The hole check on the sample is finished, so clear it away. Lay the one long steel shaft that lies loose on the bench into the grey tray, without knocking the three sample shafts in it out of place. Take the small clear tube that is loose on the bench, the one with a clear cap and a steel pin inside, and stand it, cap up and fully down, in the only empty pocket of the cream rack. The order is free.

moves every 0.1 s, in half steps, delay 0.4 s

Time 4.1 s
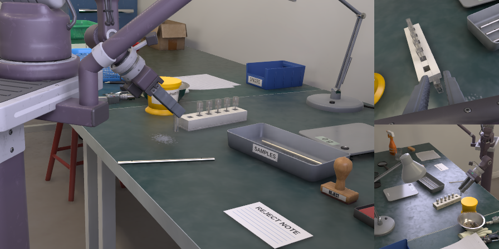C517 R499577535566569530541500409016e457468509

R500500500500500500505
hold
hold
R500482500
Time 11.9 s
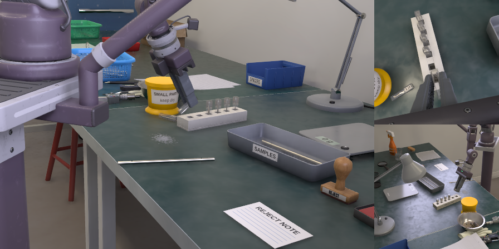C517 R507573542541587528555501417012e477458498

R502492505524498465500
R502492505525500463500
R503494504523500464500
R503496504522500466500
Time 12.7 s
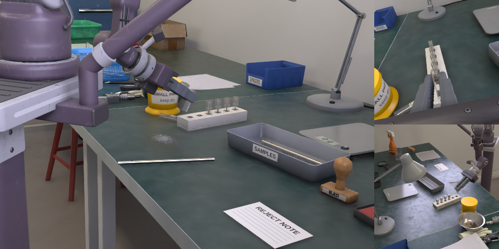C517 R507570544571551549557501418012e470474508

R500504500514500480500
R500504500509500487500
R500504500505500494500
hold
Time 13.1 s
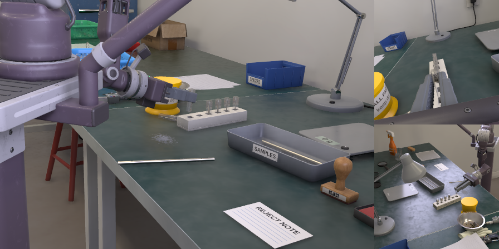C517 R507570545579525556558500418012e463491514

hold
hold
R500502500
R500508500
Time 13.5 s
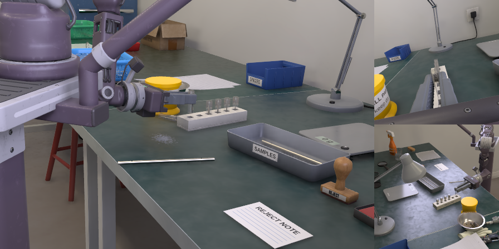C517 R507571545581513557558500418012e460500515

R500516500
R500524500
R500528500
R500530500
R500526500
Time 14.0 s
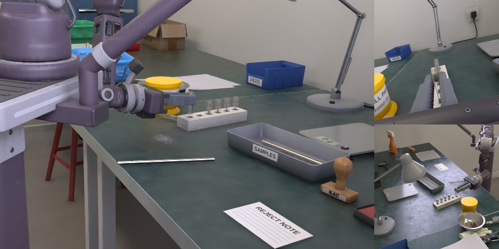C517 R507572545581513557558500418012e460500515

R500520500
R500512500
hold
hold
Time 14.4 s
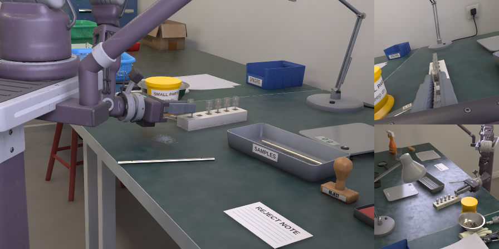C517 R507577545581513557558500418012e459506515

R501502498498500499517
hold
hold
hold
hold
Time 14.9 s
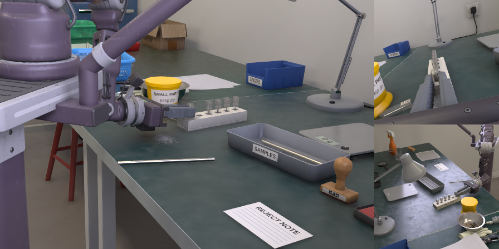C517 R507579545581513557558500418012e459508515

hold
R485492490
R471482481498500504500e473478504
R467464477495502509500e463444506
R473450482490506515506
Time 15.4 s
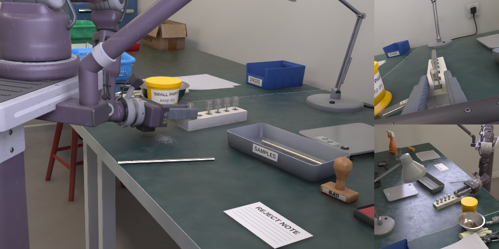C517 R507579545581513557558500418029e459508515

R486452488486514522500
R493462496486518529500
R501474503485520530500
R503482504485522530500
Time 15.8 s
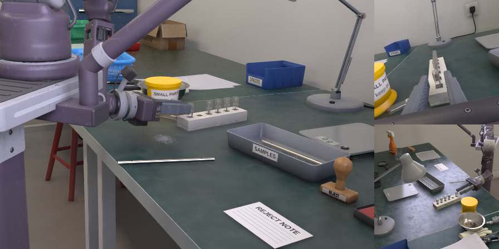C517 R503575541581517557557500418029e455504516

R502488505486522531500
R502490505486522531500
R502490505488522532500
R502492505488522532500
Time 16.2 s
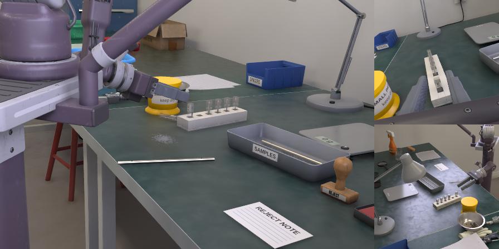C517 R502568541581537544547501412035e457483514

R499494506490522533500
R499494506490522533500
R499496506493520532500
R498498508494520533500
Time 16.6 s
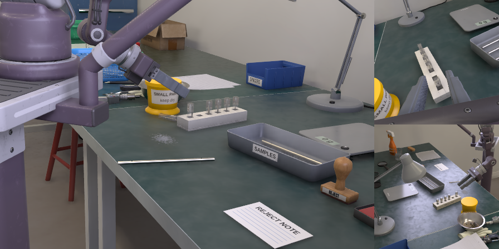C517 R502566541577557528533502406035e461468509

R499498506496518530500
R496500507497516528500
R497500505498516526500
R498502508498520530500
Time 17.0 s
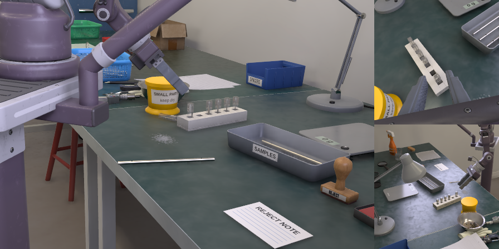C517 R502565543565574514519501402035e465460504

R498502508497522532500
R495504509499522533500
R495506509501520534500
R495506511503520535500
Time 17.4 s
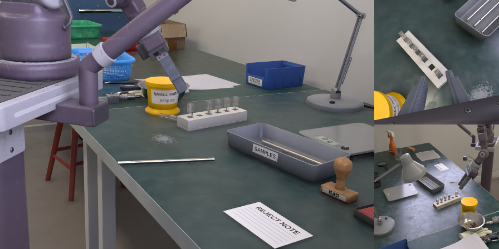C517 R501565544551586505507502400035e470458501

R495506509504520531500
R495506509504518527500
R497506510505516525500
R497508510506518528500
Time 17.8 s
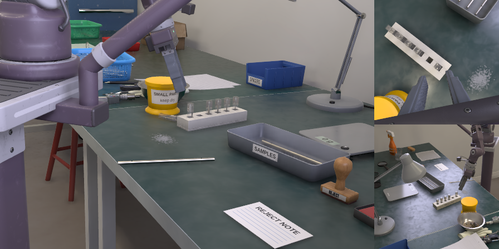C517 R500566546530595499492501400035e479460499

R496510512508520529500
R495514513509520531500
R496514516511520532500
R497516514512522533500
